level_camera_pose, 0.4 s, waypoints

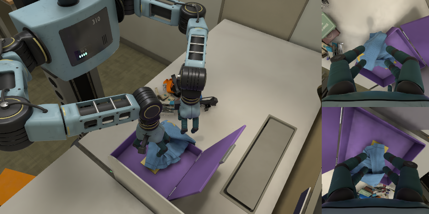R -29 675 387, 4 100 -3, -97 5 23, 35, tips 19 -26 131, 19 26 131, -19 26 131, -19 -25 131. L 91 669 481, 0 100 0, 10 0 -100, 44, tips 19 30 131, 19 -30 131, -19 -30 131, -19 30 131. Base. Camera 1563, 0 77 64, 100 0 0
R493669347504600497403505523035t500500500i500500500m500500500r500500500 L523667370500600500510500400044t500500500i500500500m500500500r500500500 B500500500

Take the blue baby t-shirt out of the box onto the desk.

R491676348500600500402500519036 L523669368500600500481500402044i500501500
